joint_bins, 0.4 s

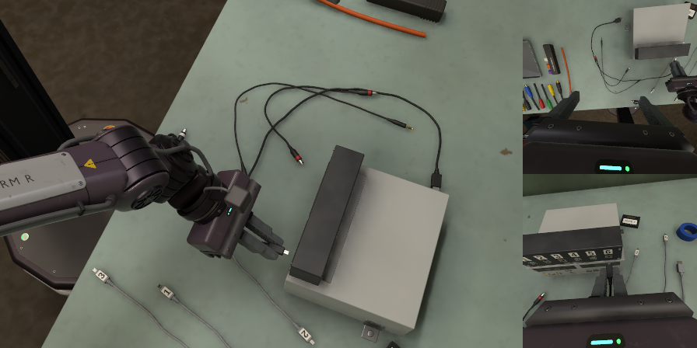R joints 83 23 -123 92 -24 -44 134, 593 -49 96, 70 12 -71, 16 -99 0, 10. L joints 132 33 -131 89 -76 34 138, 536 238 364, 0 0 -100, 0 -100 0, 110. Torso joints 837. Camera 695 -256 849, -21 36 -91, 86 51 1

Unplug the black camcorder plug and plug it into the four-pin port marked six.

128 128 128 127 128 129 127 0 128 128 128 128 128 128 128 255 128
